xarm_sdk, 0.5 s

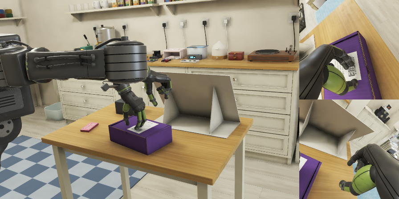R 524 -222 1024, 22 1 -98, 98 2 22, 24, tips 15 19 125, 15 75 126, 6 43 74, -9 40 66, -21 39 60. L 487 -69 894, -8 19 -98, -42 89 20, 31, tips 15 -24 124, 24 -69 125, 6 -70 125, -10 -40 66, -21 -39 59. Base. Camera -115 -1010 1335, 57 77 -29, 78 -61 -8
right.set_servo_cartesian([523.6, -221.7, 1024.0, 167.4, -0.6, 91.3])
right.set_gripper_position(217)
right.move_thumb(15.0, 19.5, 124.7)
right.move_index(15.2, 74.7, 125.8)
right.move_middle(6.5, 43.2, 73.9)
right.move_ring(-9.5, 40.2, 66.3)
right.move_little(-21.2, 39.2, 59.6)
left.set_servo_cartesian([486.8, -69.4, 894.1, 168.4, 0.5, -155.0])
left.set_gripper_position(271)
left.move_thumb(14.9, -23.9, 124.0)
left.move_index(24.1, -69.3, 125.3)
left.move_middle(5.8, -69.7, 125.3)
left.move_ring(-9.5, -39.8, 65.8)
left.move_little(-20.8, -39.2, 59.3)
base.move(0.0, 0.0, 0.0)

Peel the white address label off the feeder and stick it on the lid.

right.set_servo_cartesian([523.3, -221.7, 1024.4, 167.4, -0.6, 91.3])
right.set_gripper_position(215)
right.move_thumb(15.1, 19.2, 124.7)
right.move_index(15.2, 74.8, 125.7)
right.move_middle(6.5, 43.1, 73.9)
right.move_ring(-9.5, 40.3, 66.4)
right.move_little(-21.0, 39.2, 59.6)
left.set_servo_cartesian([480.6, -46.8, 927.5, 170.9, 1.0, -151.8])
left.set_gripper_position(291)
left.move_thumb(15.0, -23.8, 124.0)
left.move_index(23.8, -70.6, 125.3)
left.move_middle(6.7, -70.5, 125.4)
left.move_little(-20.7, -39.2, 59.7)
base.move(0.0, 0.1, 0.0)
